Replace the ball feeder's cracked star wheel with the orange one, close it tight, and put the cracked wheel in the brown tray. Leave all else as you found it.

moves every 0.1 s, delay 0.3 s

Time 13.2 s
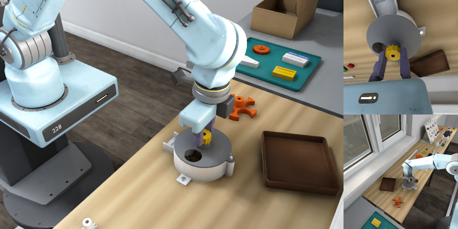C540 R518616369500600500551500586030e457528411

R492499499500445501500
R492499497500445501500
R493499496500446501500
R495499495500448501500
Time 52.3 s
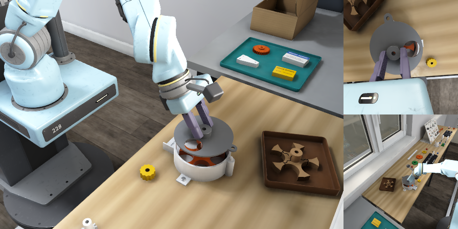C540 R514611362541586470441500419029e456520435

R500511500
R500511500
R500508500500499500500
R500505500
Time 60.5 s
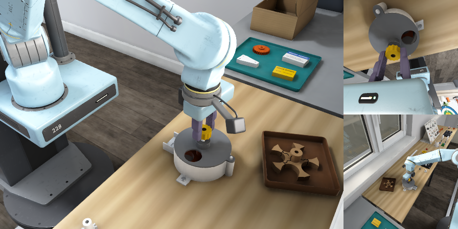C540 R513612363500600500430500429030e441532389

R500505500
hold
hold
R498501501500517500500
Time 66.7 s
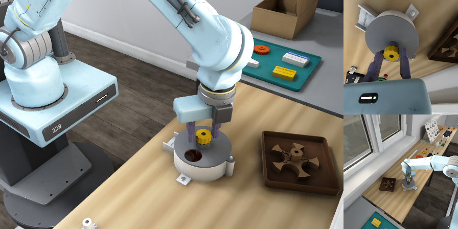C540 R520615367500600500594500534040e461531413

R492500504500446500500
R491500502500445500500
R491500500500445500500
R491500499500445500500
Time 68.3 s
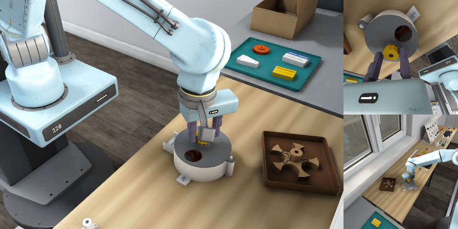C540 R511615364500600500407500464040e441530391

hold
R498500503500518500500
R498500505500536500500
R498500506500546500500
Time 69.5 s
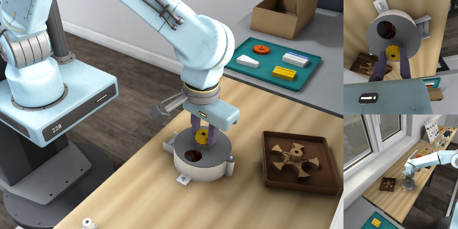C540 R513615368500600501428500569030e446527399

R506500500499557500500
R506500498499557500500
R506500497499557500500
R505500496499556500500
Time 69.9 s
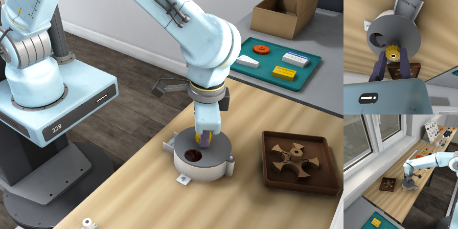C540 R516615369500600501513499599030e452527405

R504500494500557500500
R502500493500559500500
R501500493500558501500
R499500493500559501500
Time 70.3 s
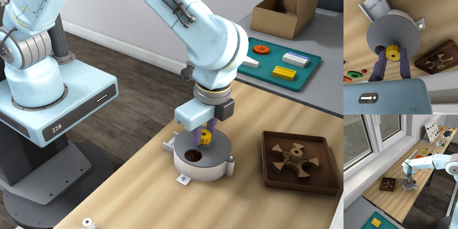C540 R519615368500600500584499555030e457529410

R498500493500559500500
R496500493500559500500
R494500494500559501500
R493500495500558501500
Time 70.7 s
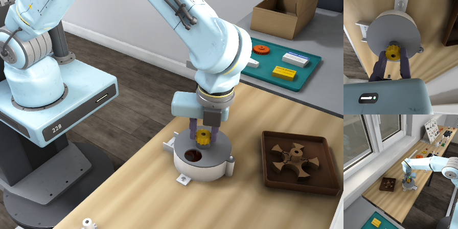C540 R519616364500600500595500469030e463531415

R493500497500558500500
R492500499501558500500
R492500500501559500500
R492500502501559500500
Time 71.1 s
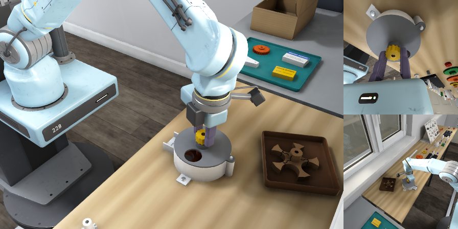C540 R517616362500600500536500407030e467533420

R492500503501558500500
R493500505501556500500
R495500504501544500500
R497500503501531500510
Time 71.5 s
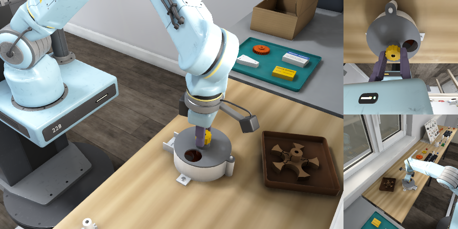C540 R514616362500600499460500408030e472535427

R496500501501516500500
R496500500
R498500499
R500500500500500500500
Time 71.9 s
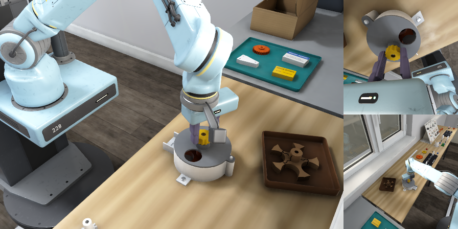C540 R512615364500600500410500457035e477539434

R500501500
hold
hold
hold
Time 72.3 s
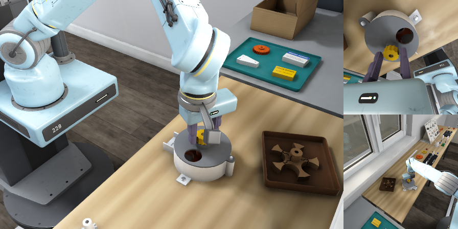C540 R511615364500600500409500459040e477539434

R501499498500483500500
R503499496500466500500
R505499494500454500500
R507500494500448500500
R508500496500445500500
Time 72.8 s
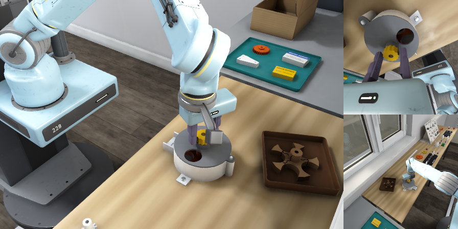C540 R511616363500600500414500450040e476538433

R509500498500444500500
R509499500500444500500
R509500501500445500500
R509500503500445499500
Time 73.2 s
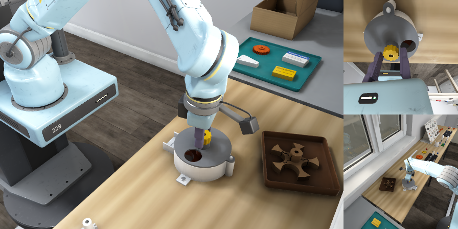C540 R514616361500600500472500404040e471535425

R508500505500445500500
R506499507500445500500
R504500508500445500500
R502500508500444500500
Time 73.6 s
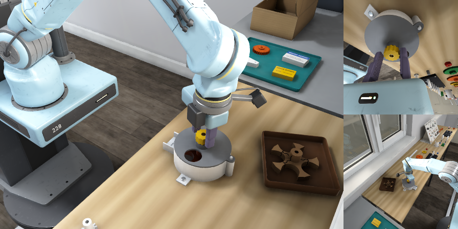C540 R518616362500600500554500416040e467534419

R501500509500444500500
R499500509500445500500
R497500509500445500500
R496500508500445500500
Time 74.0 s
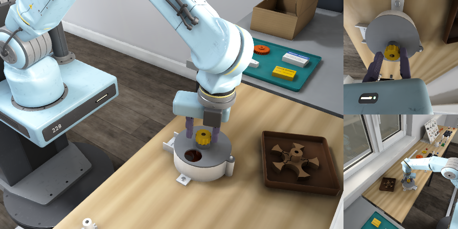C540 R520615364500600500597500474040e463531415

R494500507500445501500
R492500505500445501500
R491500504500444500500
R491500502500444500500
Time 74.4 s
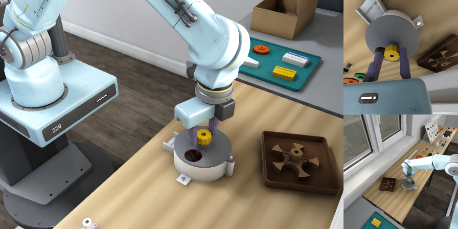C540 R519616369500600500577500564040e458529411

R491500500500445500500
R491500498500445500500
R492500496500447500500
R494500495500448500500
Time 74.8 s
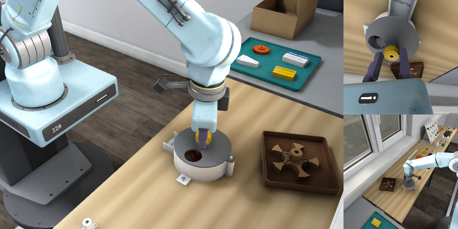C540 R516615370500600500514500599040e452527406

R494500493500447500500
R495500493500447500500e488506481
R497501492501449501500
R499501491501449501500
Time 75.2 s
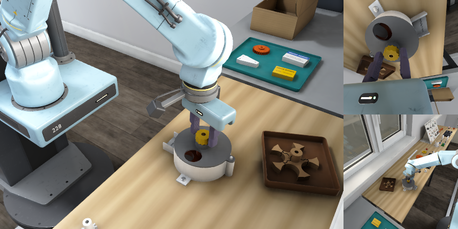C540 R512615369500600500437500577040e446527401

R501500492500449500500
R501500493500456500500
R501500495500468500500
R502500497500481500481
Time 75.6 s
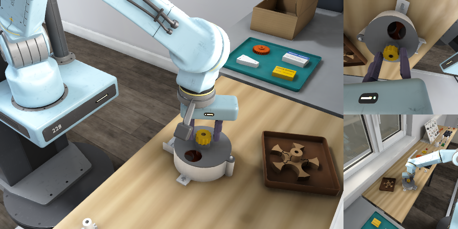C540 R511616366500600500400500499040e442530393

R503500500500492500500
R503500501
R502500501
hold
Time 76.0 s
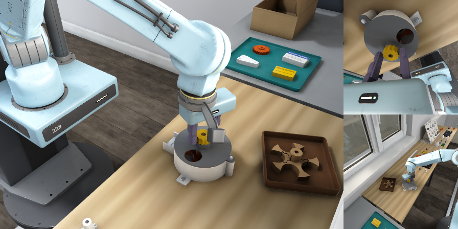C540 R511616364500600500412500453040e440532389

R500500500500500500500
hold
hold
hold
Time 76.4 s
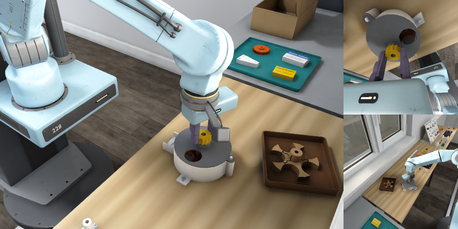C540 R512616364500600500414500449030e441532389

R499500501500516500500
R498500503500534500500
R498500505500544500500
R499500506500549500500
R500500506500553500500
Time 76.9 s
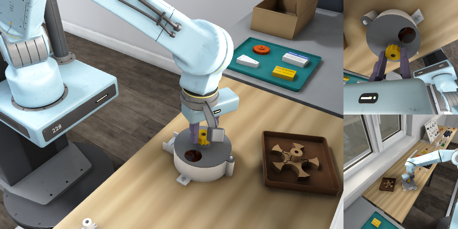C540 R512616365500600500407500465030e441532390

R501500506500553499500
R502500505500552499500
R503500505499553500500
R504500504499555500500
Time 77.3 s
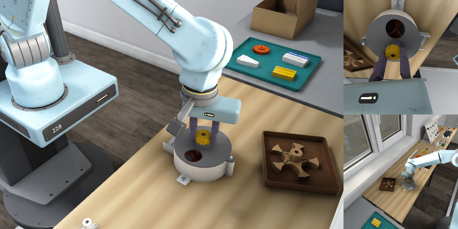C540 R512616367500600500404500528030e444529396

R505500503500554500500
R505500502499555500500
R505500500499556500500
R505500499500556500500
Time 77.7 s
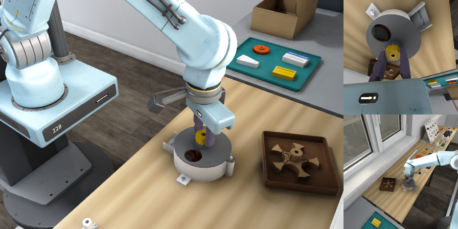C540 R514616369500600501462500593030e448527402

R505500498500556500500
R504500497500556500500
R503500496500556500500
R502500495500556501500
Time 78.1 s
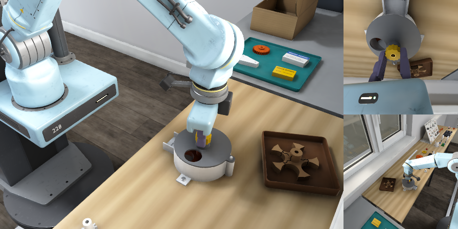C540 R517616369500600500542499591030e454528407

R501500494500556501500
R500500494500556500500
R498500494500556500500
R497500494500555501500
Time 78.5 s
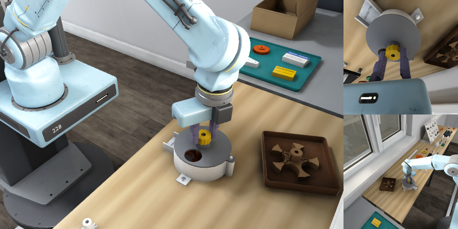C540 R519616367500600500596500529030e459530412

R496500494500555500500
R495500495500556500500
R494500496501555500500
R493500497501555500500
